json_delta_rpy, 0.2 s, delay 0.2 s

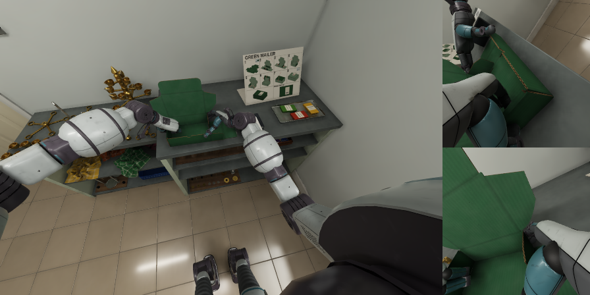R 726 -70 57, 4 84 -54, 96 -18 -21, 119, tips 24 -34 141, 31 154 137, 6 154 139. L 758 137 28, 43 19 -88, 5 97 23, 4, tips 23 -40 130, 28 -69 130, 8 -60 83. Base. Camera 143 -18 694, 54 -13 -83, -24 -97 0

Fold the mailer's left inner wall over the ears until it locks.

{"left": {"position": {"x": -1.0, "y": 0.2, "z": 4.2}, "rotation": {"roll": -2.0, "pitch": 0.1, "yaw": 0.0}, "grip": 0.00}}
